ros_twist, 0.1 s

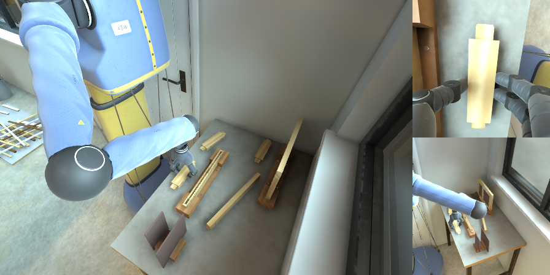R 458 -99 24, 0 0 -100, -99 -14 0, 42, tips 0 -33 176, 15 32 178, -15 31 178. Base. Camera 922 -527 929, -42 55 -72, 79 62 2

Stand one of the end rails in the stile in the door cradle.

twist: {linear: {x: 0.000, y: 0.000, z: 0.000}, angular: {x: 0.00, y: 0.00, z: 0.00}}
gripper: {position: 0.025}
thumb: {thumb_x: 0.000, thumb_y: 0.029, thumb_z: -0.011}
index: {index_x: 0.000, index_y: -0.027, index_z: -0.015}
middle: {middle_x: 0.000, middle_y: -0.029, middle_z: -0.014}
cmd_vel: {linear: {x: 0.000, y: 0.000}, angular: {z: 0.00}}
